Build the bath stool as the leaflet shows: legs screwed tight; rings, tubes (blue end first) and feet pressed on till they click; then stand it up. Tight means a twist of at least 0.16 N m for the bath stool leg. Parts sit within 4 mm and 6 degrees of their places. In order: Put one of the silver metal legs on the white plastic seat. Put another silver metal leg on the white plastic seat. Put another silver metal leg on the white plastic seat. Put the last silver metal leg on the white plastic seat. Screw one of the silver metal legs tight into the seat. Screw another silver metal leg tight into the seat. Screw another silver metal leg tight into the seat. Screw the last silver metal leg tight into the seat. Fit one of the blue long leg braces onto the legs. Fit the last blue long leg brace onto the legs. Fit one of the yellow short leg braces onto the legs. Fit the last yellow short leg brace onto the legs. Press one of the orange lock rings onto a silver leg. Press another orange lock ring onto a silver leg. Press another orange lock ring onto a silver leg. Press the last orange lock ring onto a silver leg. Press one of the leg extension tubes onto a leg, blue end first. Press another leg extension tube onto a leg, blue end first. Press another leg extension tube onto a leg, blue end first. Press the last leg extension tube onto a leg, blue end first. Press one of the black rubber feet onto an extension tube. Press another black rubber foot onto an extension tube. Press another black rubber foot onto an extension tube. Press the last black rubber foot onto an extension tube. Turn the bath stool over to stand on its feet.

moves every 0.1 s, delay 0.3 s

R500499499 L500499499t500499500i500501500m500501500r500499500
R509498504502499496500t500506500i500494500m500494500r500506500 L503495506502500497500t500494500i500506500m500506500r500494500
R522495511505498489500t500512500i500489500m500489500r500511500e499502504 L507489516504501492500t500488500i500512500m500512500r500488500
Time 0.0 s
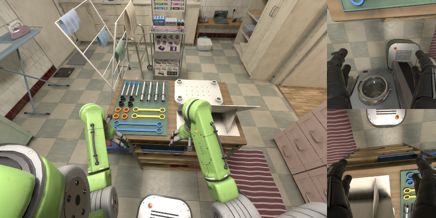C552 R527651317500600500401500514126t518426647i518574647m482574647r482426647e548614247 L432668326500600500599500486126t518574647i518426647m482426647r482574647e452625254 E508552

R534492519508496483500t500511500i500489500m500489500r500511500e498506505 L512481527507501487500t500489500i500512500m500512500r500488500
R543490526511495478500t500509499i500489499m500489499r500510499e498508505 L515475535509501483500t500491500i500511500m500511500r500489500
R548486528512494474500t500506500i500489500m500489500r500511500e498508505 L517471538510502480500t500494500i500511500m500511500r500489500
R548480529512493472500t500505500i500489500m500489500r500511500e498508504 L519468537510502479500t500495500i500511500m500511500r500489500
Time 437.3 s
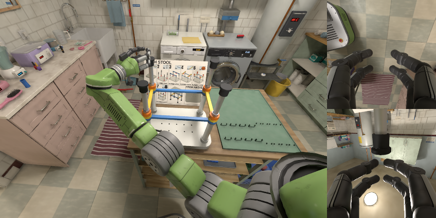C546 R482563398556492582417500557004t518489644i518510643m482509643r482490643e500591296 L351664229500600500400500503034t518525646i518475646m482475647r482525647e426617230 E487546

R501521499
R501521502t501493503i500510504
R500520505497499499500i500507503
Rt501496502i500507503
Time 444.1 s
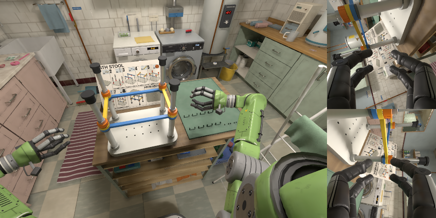C546 R539611376408515535486401506034t518475647i518525647m482525647r482475646e561605285 L395622330560522577469595497034t518525646i518475646m482475647r482525647e425616244 E487546

L506492509501501492500
R500500498 L502497502
hold
hold
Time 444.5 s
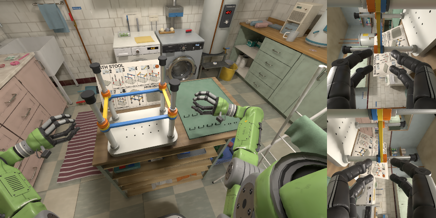C546 R541614374407500538500400500034t518475647i518525647m482525647r482475646e561609283 L402615341567502574498600499034t518525646i518475646m482475647r482525647e423616249 E487546

hold
hold
R499500499
R498500499
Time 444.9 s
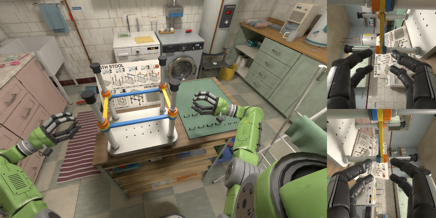C546 R541614374407500538500400500034t518475647i518525647m482525647r482475646e561609283 L402614342567500574500600500034t518525646i518475646m482475647r482525647e422616250 E487546

hold
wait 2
R490499503500493500500 L508499507500507500500
R479499507500485500500 L516499515500515500500
R471500510500479500500 L521499522500520500500
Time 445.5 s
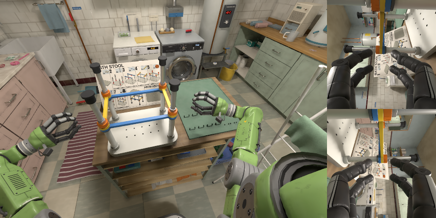C546 R540614374407500538500400500034t518475647i518525647m482525647r482475646e561609283 L402614342567500574500600500034t518525646i518475646m482475647r482525647e423616250 E487546

R467501512500477500500 L524500525500523500500
R465499512500476500500 L526499525500524500500
R465498510501476500500 L526498524500524500500
R469497506501481499500 L524497520501520500500
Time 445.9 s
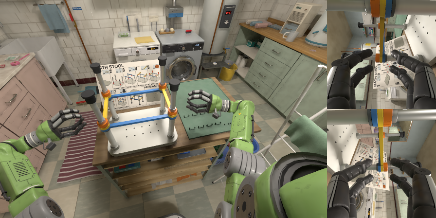C546 R532614376402500519500400500034t518475647i518525647m482525647r482475646e563607295 L408614348580500560500600500034t518525646i518475646m482475647r482525647e416613260 E487546

R474497503500486499500 L522497515501514501500
R478498499500492499500e494493515 L520498508500507501500e504510516
R481497496 L519497503500502501500
R483498493501500500500 L519498501
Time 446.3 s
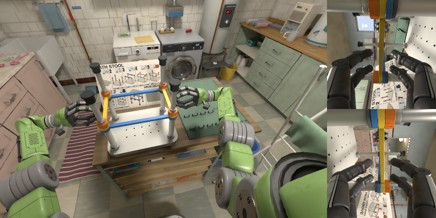C546 R517614379401499485501400500034t518475647i518525647m482525647r482475646e561598315 L420614357596499529501600500034t518525646i518475646m482475647r482525647e409602279 E487546

R485499493t500503500i500497500m500497500r500502500 L516498502500500500500t500497500i500502500m500503500r500497500
R490500497t500505500i500495500m500495500r500505500 L510500501t500495500i500505500m500505500r500495500
Rt500505500i500495500
Rt500505500i500495500m500495500r500505500 Lt500495500i500505500m500505500r500495500
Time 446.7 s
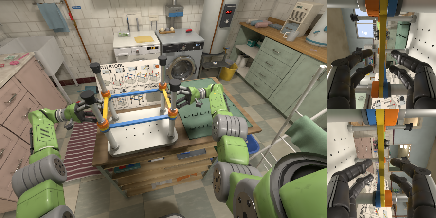C546 R508614379403500477500400500034t518475647i518525647m482525647r482475646e556597318 L429614360597500523500600500034t518525646i518475646m482475647r482525647e412606283 E487546

Rt500505500i500495500m500495500r500505500 L500499499t500495500i500505500m500505500r500495500
Rt500505500i500495500m500495500 Lt500495500i500505500m500505500r500495500
Rt500505500i500495500m500495500r500505500 Lt500495500i500505500m500505500r500495500
Rt500505500i500495500m500495500r500505500 Lt500495500i500505500m500505500r500495500
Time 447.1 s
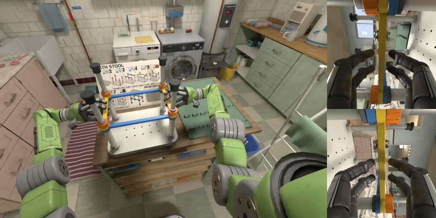C546 R506614378403500477500400500022t518481647i518520647m482520647r482480646e555598317 L431614361597500522500600500023t518519646i518480646m482480647r482520647e413606283 E487546

Rt500505500i500495500m500495500 Lt500495500i500505500m500505500r500495500
Rt500505500i500494500m500495500r500505500 Lt500498500i500505500m500505500r500495500
R500499498t500500499i500499500m500499500r500505500 Lt500501500i500505500m500502500r500495500
Rt500500499r500505500 Lt500493497i500509496m500510496r500490496
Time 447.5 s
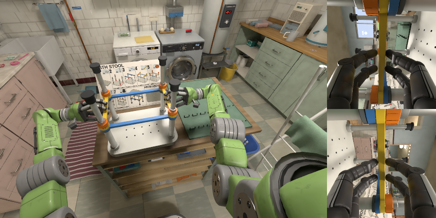C546 R506614378403500478500400500012t518487647i518515647m482515647r482485646e555598317 L431614361597500522500600500013t518514647i518485646m482485647r482515647e413606283 E487546

Rt500508497i500489496m500489496r500508497 Lt500480490i500526486m500527485r500473485
Rt500521490i500471484m500472485r500525486 Lt500469481i500539472m500540472r500460471
Rt500531483i500457471m500458472r500538473 Lt500469480i500541469m500542469r500458468
Rt500533479i500455466m500456467r500541469 Li500541470r500459470
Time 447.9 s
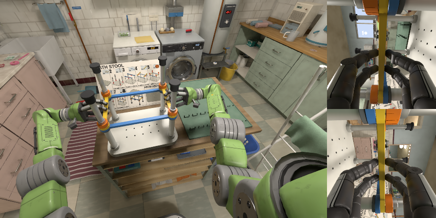C546 R506614378403500478500400500010t518488647i518514648m482514647r482488647e555599317 L431614361597500522500600500009t518513647i518488647m482488647r482512647e413606283 E487546

Ri500456467 Lt500470481
Rm500457468
Rt500531480r500540471 Lm500541470
hold
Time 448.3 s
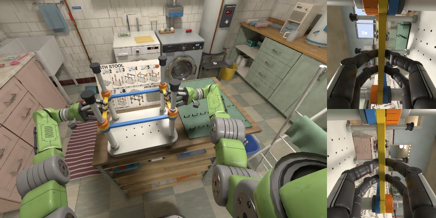C546 R506614378403500477500400500005t518491646i518512647m482511646r482490646e555599317 L431614361597500522500600500005t518510645i518489646m482489646r482510646e413606283 E487546

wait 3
R501499498 L500499498
hold
hold
R500496498 L500496498
R500493498e500501500 L500493498
R501488498e500502500 L500488498
R501483498e500501500 L500482497
R501479497 L500479496
R501479495499500500500 L500477496500500500500
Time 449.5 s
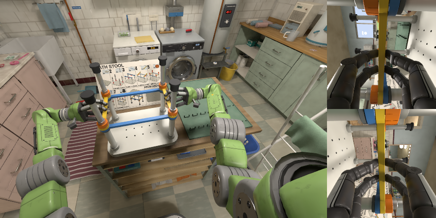C546 R506613378403500477500400500005t518490646i518511646m482511646r482490646e555599316 L431613360598500522500600500005t518510646i518490645m482489645r482510646e413606282 E487546

R501476495494500499500 L501477495495500498500
R502478494489500498500 L501479494489500497500
R502481494485500497500i500458469m500458470r500541470 L501482494485500496500
R501483494483500496500 L501482494484499496500
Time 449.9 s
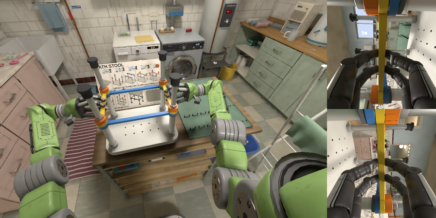C546 R506606377403500477500400500005t518490646i518511646m482511646r482490646e555598315 L431606360598500522500600499005t518511646i518490645m482490645r482511646e414604281 E487546

R501484495482500496500 L501485494482499496500
R502487495481500496500 L501487495481500495500
R502491495479501496500 L501490496480500494500i500539472m500541471
R501493496478501495500 L501494496478500494500
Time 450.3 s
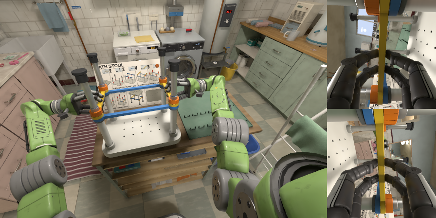C546 R506599376403500477495402521005t518490646i518510646m482511646r482490646e555594313 L431599359597500523505598479005t518511646i518490645m482490645r482511646e414602280 E487546

R501496496477500495500 L501496495477500494500e499500501
R501497495476500495500t501534479i500460470m500457469 L501497495476500494500
R501499496474500494500 L500499496475500494500i500537474r500460471
R501500496473500494500 L500500496473499494500
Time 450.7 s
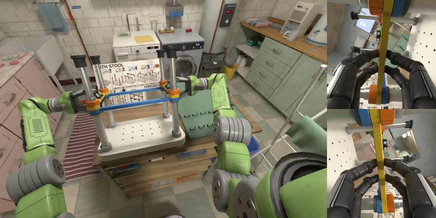C546 R506596375403500478489413549005t518488647i518509646m482511646r482490646e555592312 L432596358597500522511587451005t518512646i518491645m482489646r482510646e415600279 E487546

R501502496473501494500i500461471r500539471e500500503 L501501496472499494500e500502500
R501503496472501493500 L501503496472500493500e499504502
R501503497471500493500 L501503497472500493500t502467480i500535474m500543469r500462472
R501503497470500493500i500462472r500537472 L500503497471500493500
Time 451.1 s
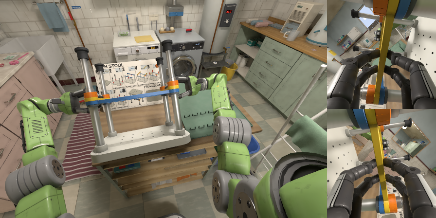C546 R506596374403500477482437576005t517487647i518508646m482513646r482491645e555592312 L432596357597500523517563424005t517513646i518492645m482488646r482509645e415599279 E487546

R501503497470501493500 L500503497470500493500r500464473e499503502
R501502498470501492500m500453467r500535473 L500503497469499493500
R501503498470500493500 L500503498469499493500
R501502498470500493500 L500501498470500492500i499535475r499466475e499500503
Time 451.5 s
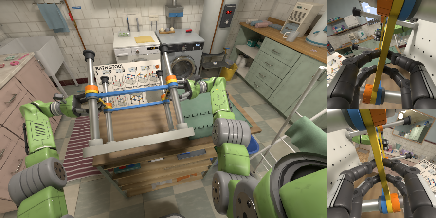C546 R507600374403500477478478595005t516487647i518508646m482515647r482493645e555595311 L432600357597500522522522405005t517513646i518492645m482486646r482507645e415602278 E487546

R501503498469500493500t503535478r499534474 L500502498470500493500
R501503498470500492500 L500503498469500493500e499501503
R501502498470500492500i499462473m499452466r499533475 L500502498470500493500i499535475m499547468r499467476
R501502498470501493500 L500503498470500493500
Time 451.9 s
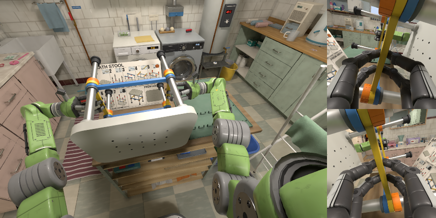C546 R507601374403500477478515596005t516487647i518508646m482516647r482494645e555595312 L432601357597500523522485404005t517513646i518492645m482484647r482506645e415602278 E487546

R500502499471501493500e500499502 L500502499471500493500e498500504
R500503499472500493500t503535478i499462472m499451466r499532476 L500502499472500493500
R500503499473500493500 L500502499473500493500e498501504
R501502499473500494500 L500502499473500494500
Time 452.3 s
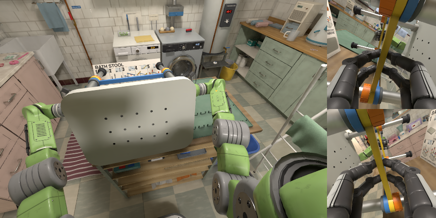C546 R507603374402500478481554582005t516487647i518508646m482516647r482495645e555595311 L432603357597500523519446418005t516513646i518492645m482484647r482506645e415601278 E487546

R501503499474500494500i499461472m499451465r499532476e500498504 L500504500474500494500t503467480i499536474m499547467r499468476e498502504
R500505500475500494500i499461472m499451465r499532476 L500505500475500494500i499536474m499547467r499468476e498503505
R500507500477500494500i499461472m499451466r499533476 L500507499477500494500i499536474m499547467r499467476e498499505
R500508500478500495500i499460472m499452466r499533476 L500507500478499495500i499537473m499547467r499467476
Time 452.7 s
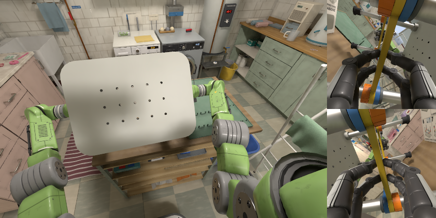C546 R506606375402500478487582556005t517488647i518509646m482516647r482495645e555596312 L432606358597500522513418444005t517513646i518492645m482484647r482506645e415603279 E487546

R500509500480500495500i499460471m499452465r499533476 L500509500480500495500i499538473m499547467r499467476
R500512500481499496500t502533479i499459470m499452465r498533476e500501506 L500512500481500495500i499538472m499547467r499467476e496504507
R500513500483500496500i499458469m499452465r498533475 L499513501483500496500i499539472m499546467r499467476
R499513501486500497500i499457469m499452466r498533476 L499513501486500497500i499540472m499546468r499466476
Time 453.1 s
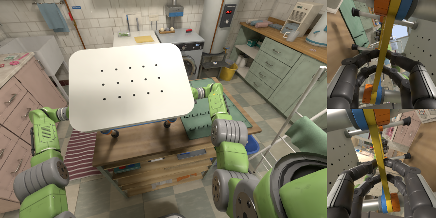C546 R506611376402500478494596527005t517489646i518510647m482516647r482494645e555597314 L432611359597500523506404474005t518511646i518490646m482485646r482506645e414605280 E487546

R500510500492500498500i499456468m499452465r498534475 L500510499491500498500i499541471m499546467r499466476
R501508497t501531480i499456468m499452465r498535475 L500508498t501471482i499541471m499546466r499465475
R501503496i499455468m499453465r498536474 L501503497i499542470m499546466r499464474
Rt501530481i499455468m499454465r498537474e499533498 Li499542470m499545466r499464474
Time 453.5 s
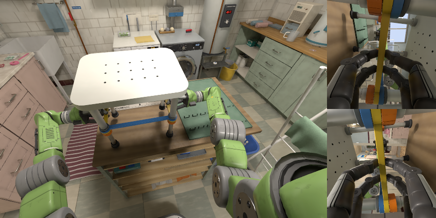C546 R506619377402500478500600502005t518491646i518512647m482514647r482493645e555599316 L431619360598500522501400499005t518509645i518488646m482486646r482507645e413606282 E487546

Ri499455468m499454466r499537474 L500496496502499500500i499542470m499544468r499464474
Ri499455468m499454466r499536474e499532498 Li499542470m499545468r499464474
Ri499455468m499454466r499537474 Li499542470m499545467r499464474
Ri499455468m499454466r499536474 Li499542470m499545467r499464474
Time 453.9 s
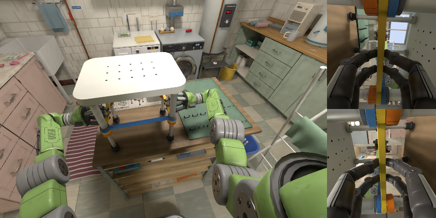C546 R506622377402501478501600499005t519492646i518513647m482513647r482492645e556600317 L431622360598501522500400502005t519509645i518488646m482487646r482508645e413606282 E487546

R501498497i499455468m499454466r499536474 L501498498t500472482i499542470m499545468r499464474
R501501497i499455468m499454466r499536474e500506504 L501500497i499542470m499545467r499464474e499498503
R501502497500499501500i499455468m499454466r499536474e500504503 L500502497e497499505
R500503497t500530481i499455468m499454466r499536474 L500503497i499542470m499545467r499464474
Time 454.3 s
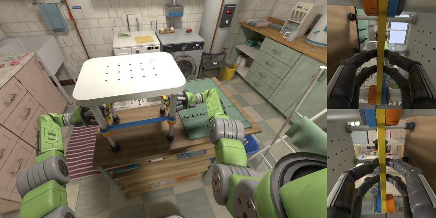C546 R506622378402501478501600500005t519492646i518513647m482513647r482492645e556600317 L431622360597500523500400501005t519509645i518488646m482487646r482508645e413607282 E487546

R500501498i499455467m499454465r499536474 L500502497i499542470m499545468r499464475
R501500497 L500500497i499542470m499545468r499464475
R501500496i499455467m499453465r499537474 L501499497t501473483i499543470m499546466r499464474
Ri499455467m499453464r499537474 L501499497
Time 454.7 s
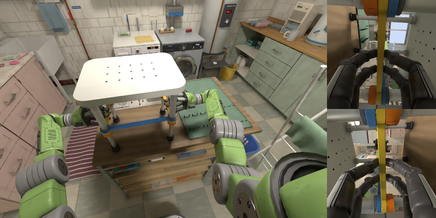C546 R506623378403500478500600500005t519492646i518513647m482513647r482492645e556601317 L431623360597500523500400501005t518509645i518488646m482487646r482508645e413606282 E487546

R501501497t500516492i499474487m499473486r499521489 L501501498502500500500t500485492i499524488m499526486r499479489
R501501497501500500500t500501500i500500501m500500501r500501500 Lt499500500i500500501m500500501r500499500
Rt500499500i500501500m500501500r500499500 Lt500501500i500499500m500499500r500499500
Ri500501500m500502500 Lt500501500i500499500m500498500r500500499
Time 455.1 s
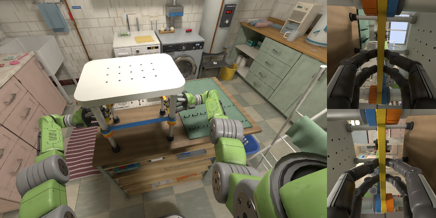C546 R506624378403500478500600500005t519491646i518512647m482513646r482492645e556601318 L431624360597500523500400501005t519509645i518488646m482487646r482508645e413607283 E487546

Rt500499499i500501499m500502499r500500499 Lt500501499i500499499m500498499r500500499
Rt500498499i500502499m500502499r500499499 Lt500502499i500498499m500498499r500501499
R500500498t500491499i500508499m500508499r500491499 Lt500509500i500492500m500492500r500511500
Rt500486500i500510500m500509500r500486500 Lt500512501i500490500m500491501r500515500
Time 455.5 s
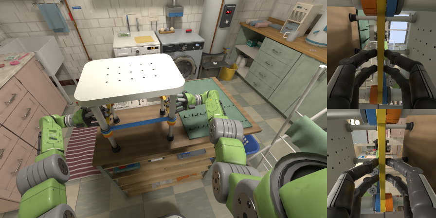C546 R506624378402500478500600500010t518489647i518515648m482515647r482489646e556601319 L431624361597500523500400500010t518511646i518485647m482485646r482511646e412607284 E487546

Rt500489501i500508500 Li500493500m500493500
Rt500495501i500504500m500503500r500493501 Li500497500m500497500r500506500
Rm500501500r500499501 Lm500499500r500500501
Rt500501500
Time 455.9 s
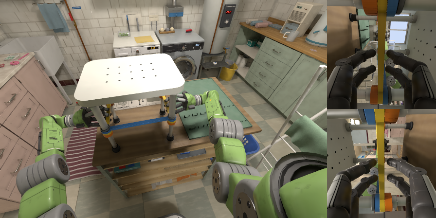C546 R506625378403500478500600500024t518481646i518520647m482521646r482482645e555601319 L431624361597500523500400500024t518519646i518479646m482479646r482519646e412607284 E487546

hold
hold
R510499501 L491499496e493498503
R519499503t500497500i500502500m500503500r500497500 L481499493t500503500i500496500m500497500r500503499
R523498503500502500500t500492500i500508500m500509500r500492500e507494507 L478498492500499500500t500509500i500491500m500491500r500509499e487499499
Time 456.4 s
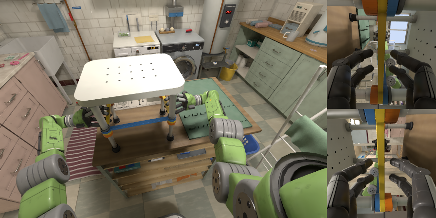C546 R506624378403500478500600500032t518476647i518524647m482524646r482476647e555601319 L431624361597500523500400500032t518524646i518476646m482476646r482524647e412607284 E487546

R525498500500505500500t500487500i500513500m500514500r500486500 L478498490500496500500t500513500i500486500m500486500r500514500
R530500495500511500500t500489500i500512500e511537471 L476500482500489500500t500511500e495503493
R533499490500518500500 L474499476500482500500e508526458
R535498486500522501500 L474498472500478500500e517541449
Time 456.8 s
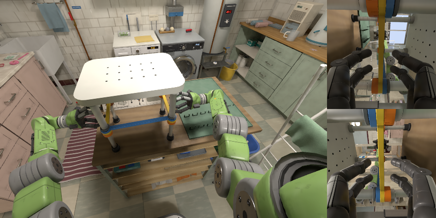C546 R514624380402500480500600500041t518471647i518528647m482528647r482472647e559599320 L423624358597500524500400500042t518529646i518471646m482471647r482528646e409606283 E487546

R536497486501523501500 L474498471500477500500
R535499488500522501500 L474498474500478500500
R532501491500520501500 L475500478501480499500
R525500494500516500500 L480500483501484499500
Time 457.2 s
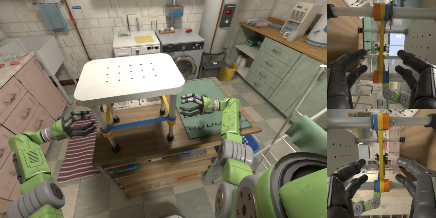C546 R528624377400501507501600500059t518462647i518538647m482538646r482462647e563615303 L411624350587501550501400500059t518538646i518462646m482462646r482538647e411616268 E487546

R518500495500512500500 L486500487500488500500
R509499496 L493500493500493500500
R503499498
R500500499500500501500 L501499499
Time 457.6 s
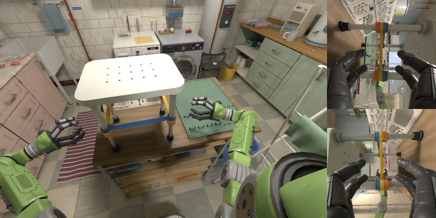C546 R541625375406501535501600500060t518462647i518538647m482538646r482462647e563622287 L401624342570501572500400500060t518538646i518462646m482462646r482538647e419624253 E487546

hold
R500499499
hold
hold
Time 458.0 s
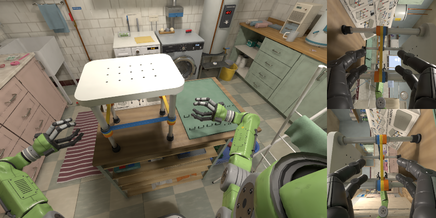C546 R543625374407500538500600500060t518462647i518538647m482538646r482462647e562623283 L399625341567501575500400500060t518538646i518462646m482462646r482538647e421625250 E487546

hold
hold
hold
hold
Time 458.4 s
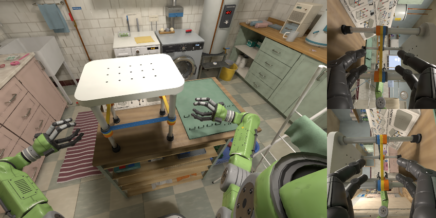C546 R543624374407500538500600500060t518462647i518538647m482538646r482462647e562623284 L400624341567500575500400500060t518538646i518462646m482462646r482538647e421625250 E487546

hold
hold
hold
hold
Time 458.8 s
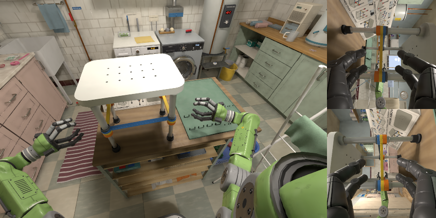C546 R543625374407500538500600500060t518462647i518538647m482538646r482462647e562623284 L400625341567500575500400500060t518538646i518462646m482462646r482538647e421625250 E487546

hold
hold
hold
hold
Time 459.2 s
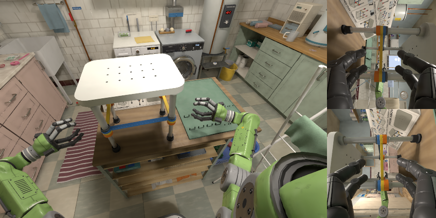C546 R543624374407500538500600500060t518462647i518538647m482538646r482462647e562623284 L400624341567500575500400500060t518538646i518462646m482462646r482538647e421625250 E487546

done
